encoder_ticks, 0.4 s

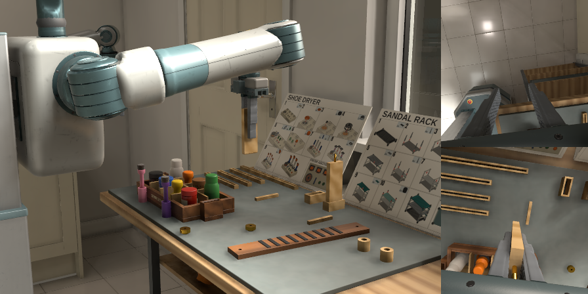R joints 100 8 -96 83 -80 87 -106, 622 48 204, 1 0 -100, -1 -100 0, 14. L joints 111 93 -96 123 -83 103 -59, 385 531 224, 0 0 -100, 100 0 0, 54. Torso joints 680. Base. Camera -323 -1367 541, 50 84 -22, 86 -52 -1
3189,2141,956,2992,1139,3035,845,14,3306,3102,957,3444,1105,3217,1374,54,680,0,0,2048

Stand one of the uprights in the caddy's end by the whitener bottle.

3227,2024,983,3034,1179,3034,1004,7,3307,3102,957,3444,1105,3217,1374,54,680,0,0,2048
